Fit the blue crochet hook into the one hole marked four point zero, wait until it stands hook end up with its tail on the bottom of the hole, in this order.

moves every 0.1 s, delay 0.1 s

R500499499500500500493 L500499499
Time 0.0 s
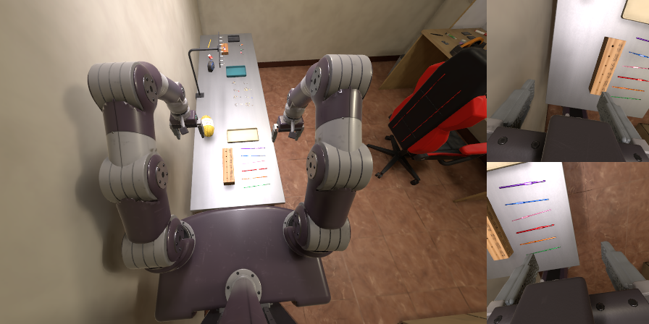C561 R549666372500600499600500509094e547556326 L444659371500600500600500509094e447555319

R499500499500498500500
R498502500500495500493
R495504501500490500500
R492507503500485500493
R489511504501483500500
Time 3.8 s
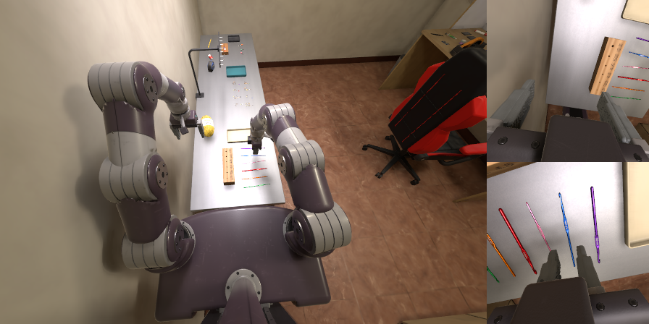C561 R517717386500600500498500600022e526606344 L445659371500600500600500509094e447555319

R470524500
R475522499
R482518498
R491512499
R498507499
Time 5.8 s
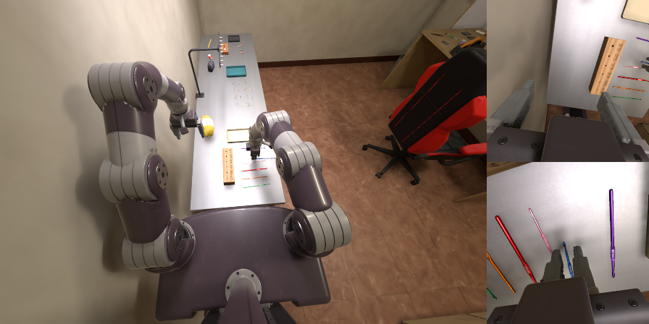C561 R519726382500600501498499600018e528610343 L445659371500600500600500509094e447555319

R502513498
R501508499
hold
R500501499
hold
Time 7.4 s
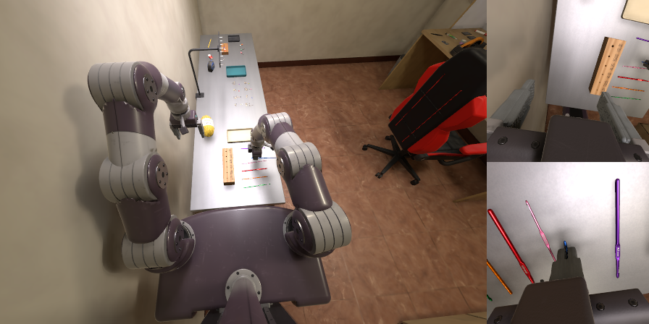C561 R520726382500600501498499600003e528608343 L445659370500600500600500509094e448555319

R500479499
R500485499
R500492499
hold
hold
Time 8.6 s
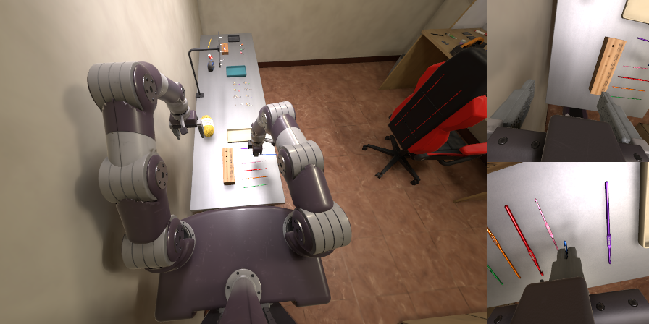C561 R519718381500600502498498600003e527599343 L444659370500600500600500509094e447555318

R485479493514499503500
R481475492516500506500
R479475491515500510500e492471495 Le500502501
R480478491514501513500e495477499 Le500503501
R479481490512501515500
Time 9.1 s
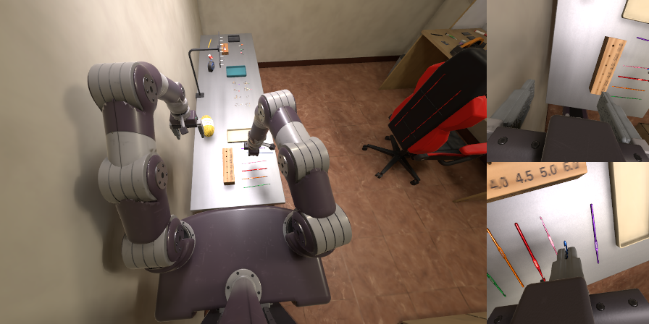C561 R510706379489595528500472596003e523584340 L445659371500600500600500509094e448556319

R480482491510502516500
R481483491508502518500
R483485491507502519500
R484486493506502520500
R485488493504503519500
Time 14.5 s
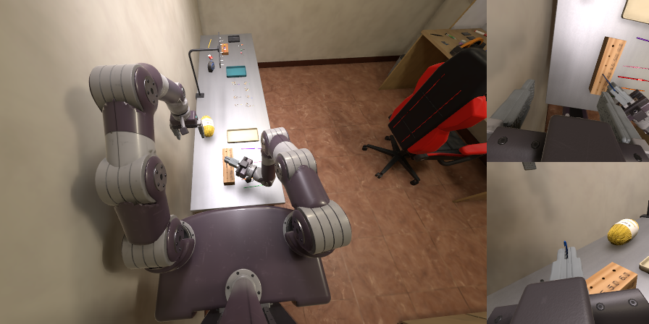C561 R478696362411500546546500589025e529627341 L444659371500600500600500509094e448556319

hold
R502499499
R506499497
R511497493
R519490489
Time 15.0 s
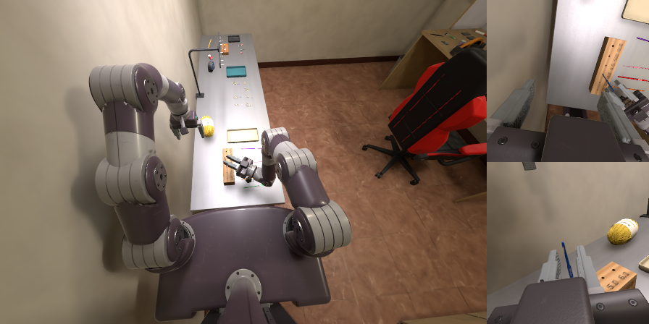C561 R480696362411500546546500589026e532627342 L445659371500600500600500509094e448556319

R526483486
R528476485
R526473485
R519477489501499500500
R511484493
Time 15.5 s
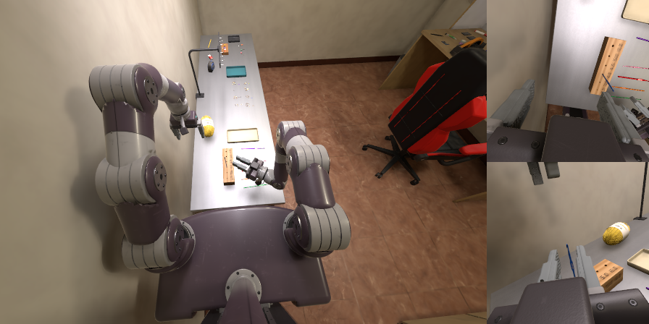C561 R493685355411500546546500589026e546617344 L444659371500600500600500509094e447556319

R505492497
hold
R500498499
hold
hold
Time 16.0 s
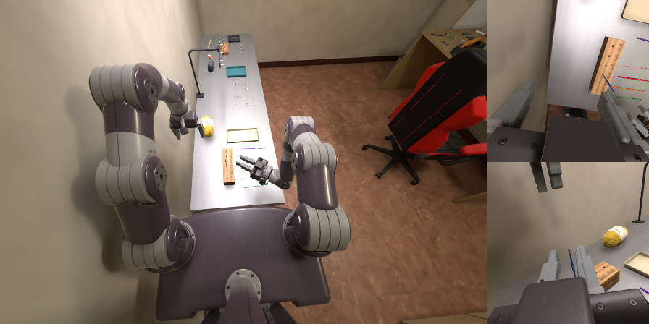C561 R495682354411500546546500589026e548616344 L444659371500600500600500509094e447556319

hold
hold
hold
hold
hold
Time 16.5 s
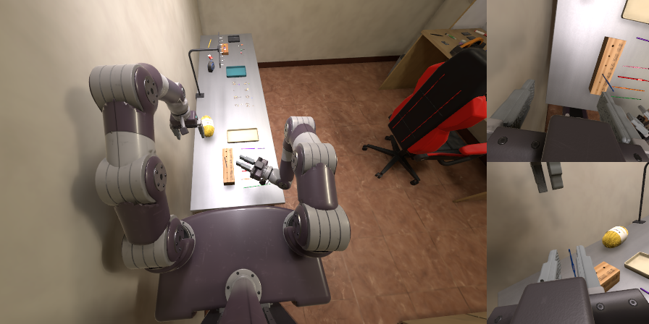C561 R495682354411500546546500589026e548616344 L444659371500600500600500509094e447556319

hold
hold
hold
hold
hold
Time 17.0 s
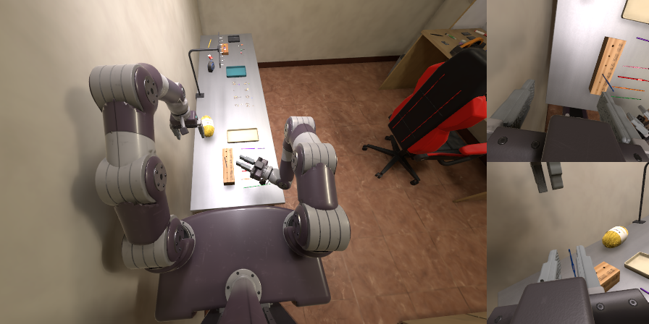C561 R495682354411500546546500589026e548616344 L444659371500600500600500509094e447556319

hold
hold
hold
hold
hold
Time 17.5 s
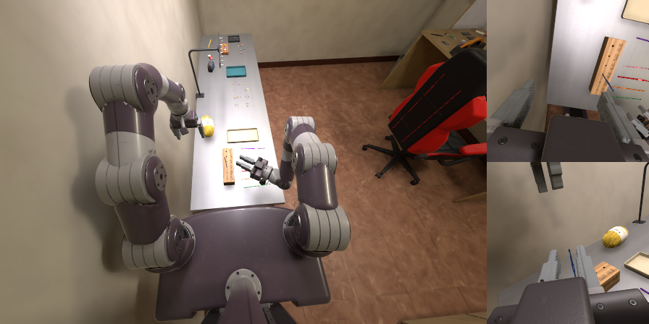C561 R495682354411500546546500589026e548616344 L444659371500600500600500509094e447556319

done
